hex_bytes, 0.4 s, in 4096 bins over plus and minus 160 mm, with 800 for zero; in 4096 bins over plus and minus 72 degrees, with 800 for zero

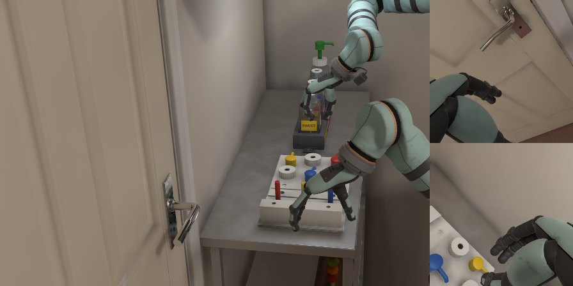R 204 665 1474, -2 100 1, -97 -3 24, 22, tips 12 22 104, 20 57 105, 5 57 105. L 142 638 976, 0 100 -1, 99 0 10, 81, tips 13 10 103, 18 -89 104, 3 -89 105. Base. Camera 828, -3 44 90, 100 7 0

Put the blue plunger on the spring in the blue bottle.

C536E892A7EC7FE802BAD8008008008008008008008008007F7800803800800800000800800800800800800800800800800800800
